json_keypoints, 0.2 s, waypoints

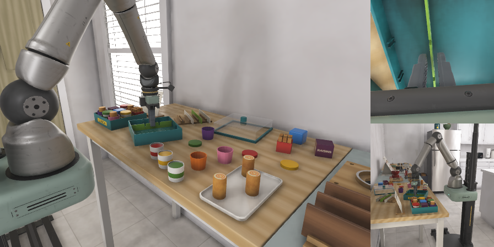R 462 130 44, 0 0 -100, -38 -92 0, 15. Base. Camera -38 -638 339, 63 71 -31, 74 -67 -1
{"arm": {"points": [461.3, 130.0, 164.3, 468.5, 146.3, 44.4, 455.3, 114.2, 44.3]}, "base": [0.0, 0.0, 0.000]}

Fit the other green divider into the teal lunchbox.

{"arm": {"points": [461.3, 129.9, 172.3, 468.5, 146.3, 52.4, 455.3, 114.2, 52.3]}, "base": [0.0, 0.2, 0.000]}
